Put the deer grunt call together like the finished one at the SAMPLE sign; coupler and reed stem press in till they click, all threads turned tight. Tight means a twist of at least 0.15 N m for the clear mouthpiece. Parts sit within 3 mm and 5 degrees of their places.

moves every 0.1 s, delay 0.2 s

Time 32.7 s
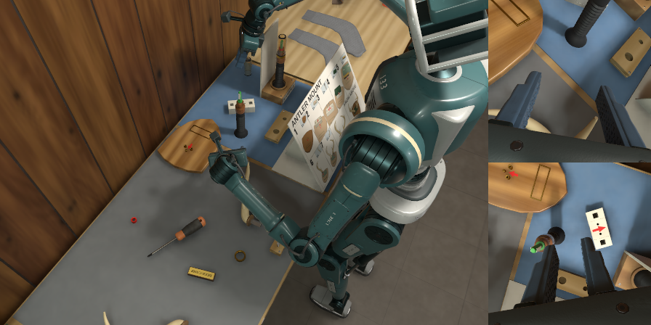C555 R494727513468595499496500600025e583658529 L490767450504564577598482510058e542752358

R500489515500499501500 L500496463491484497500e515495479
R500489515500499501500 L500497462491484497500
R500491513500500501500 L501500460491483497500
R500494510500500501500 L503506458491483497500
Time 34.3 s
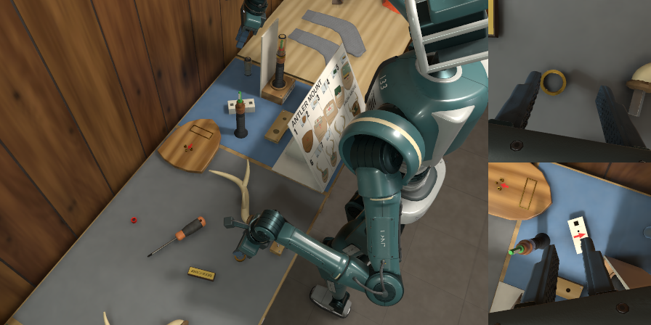C555 R494719524464593499495500600025e588658534 L497784377466593516539499592058e583743336

hold
hold
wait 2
L499504502499500500492
L497510503
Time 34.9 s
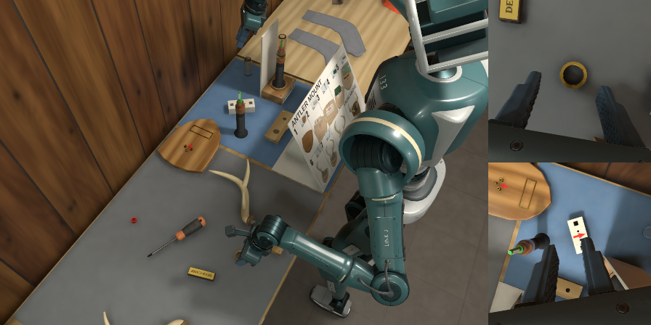C555 R494719524464593499495500600025e588658534 L498785374466593513536500593058e584743336

L496515505500500500500
L495518505
L495517504
L496513503
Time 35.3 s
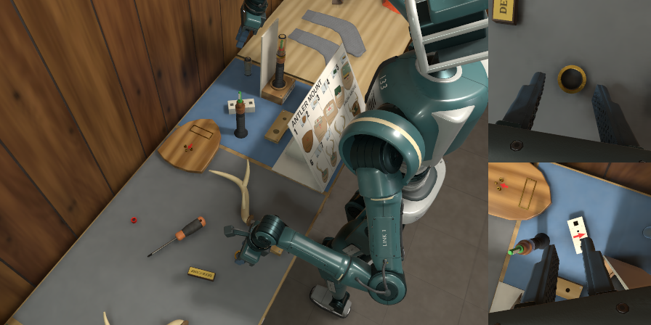C555 R494719524464593499495500600025e588658534 L496790375466593513536500593050e583745338

L498509502
L498505501
hold
hold
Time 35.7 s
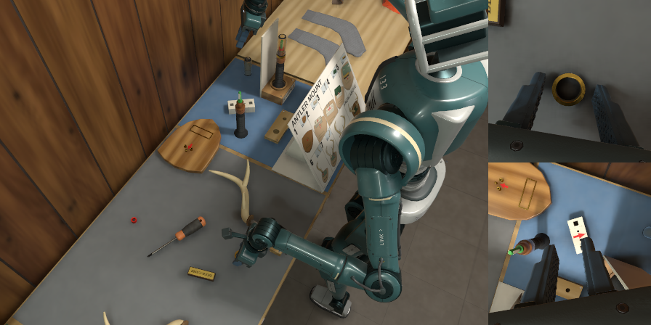C555 R494719524464593499495500600025e588658534 L495795377466593513536500593050e582746339

L500500500500500500460
L500500500500500500460
L500500500500500500460
L500500500500500500461
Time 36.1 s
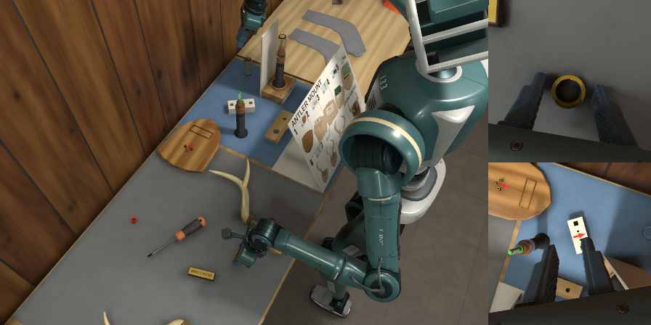C555 R494719524464593499495500600025e588658534 L494796377466593513536500593039e581746339

hold
hold
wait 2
L500495500
L500489500
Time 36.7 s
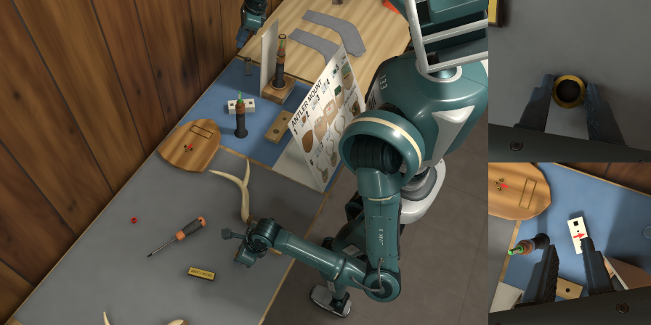C555 R494719524464593499495500600025e588658534 L494796377466593513536500593032e581746339

L500479503
L499471508500501500500
L498465518500503500500
L498464529500505500500e476504503
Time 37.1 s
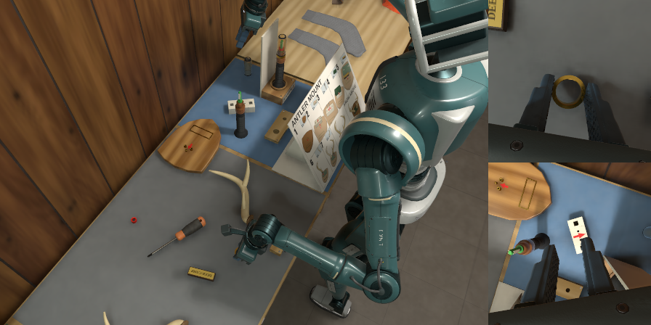C555 R494719524464593499495500600025e588658534 L494787378466593513536500593032e579745338

L499464537500505500500
L498464542500506500500
L497463543500507500500e447491498
L497463544501507500500e437477491
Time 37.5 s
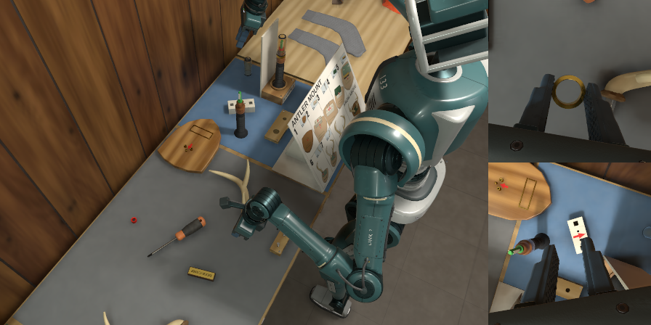C555 R494719524464593499495500600025e588658534 L494772393467593515543501590032e566747340

L498463543501507499500e433468493
L498463543501506499500e432464501
L498463542501506500500e437466511
L499465541501506500500e448481526
